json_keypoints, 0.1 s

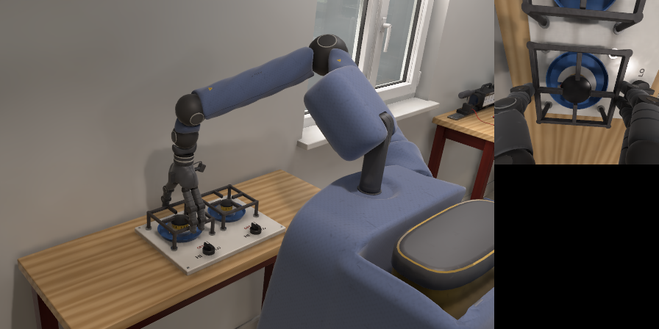R 749 -68 64, 2 3 -100, -100 -2 -2, 146, tips 0 -85 177, 15 84 178, -15 83 179. Base. Camera -396 716 871, 67 -62 -41, -66 -75 6
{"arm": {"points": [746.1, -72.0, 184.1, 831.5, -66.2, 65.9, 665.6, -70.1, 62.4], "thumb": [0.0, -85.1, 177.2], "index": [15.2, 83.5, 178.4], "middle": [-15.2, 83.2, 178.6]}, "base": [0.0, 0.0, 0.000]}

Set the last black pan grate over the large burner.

{"arm": {"points": [746.3, -71.8, 183.8, 824.5, -66.1, 65.5, 673.2, -69.8, 62.2], "thumb": [0.0, -64.1, 181.2], "index": [15.2, 66.5, 182.4], "middle": [-15.2, 67.2, 182.6]}, "base": [0.0, -0.1, 0.000]}
